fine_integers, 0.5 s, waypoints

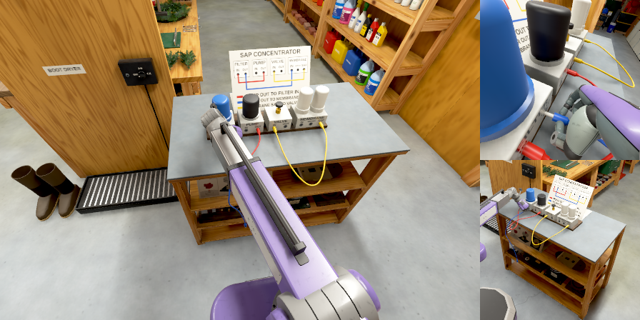R 755 85 887, 40 19 -89, 1 -98 -21, 0, tips 16 35 105, 19 59 104, 7 32 69, -7 29 63, -17 31 56. Base. Camera 32 159 1583, 64 -11 -76, -16 -99 0
75525,8509,88675,-28715,425,-6052,0,1615,3513,10467,1885,5861,10364,715,3240,6938,-750,2878,6342,-1673,3070,5574,0,0,0

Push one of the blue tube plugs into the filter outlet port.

76085,8617,88891,-28715,403,-6052,10,1941,5204,9269,2304,4112,8994,712,3258,6903,-785,2894,6169,-1670,3074,5694,10,3,1
